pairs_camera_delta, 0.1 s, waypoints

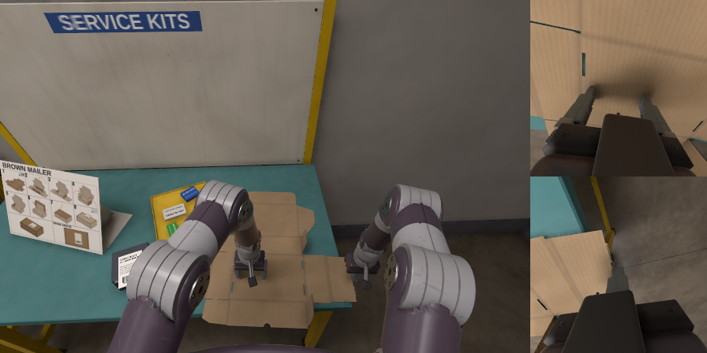R 310 349 897, 0 72 69, 100 3 -2, 0. L -49 340 902, 0 72 69, 100 3 -3, 80. Base. Camera 888, 0 -72 -70

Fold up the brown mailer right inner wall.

R: position x=-5 y=-14 z=-14 rotation rx=-0.3 ry=-0.1 rz=+0.1 | L: position x=+0 y=+6 z=+5 rotation rx=-0.4 ry=-0.4 rz=-0.3 grip=+1 | base forward=+0 left=+0 turn_left=+0.0
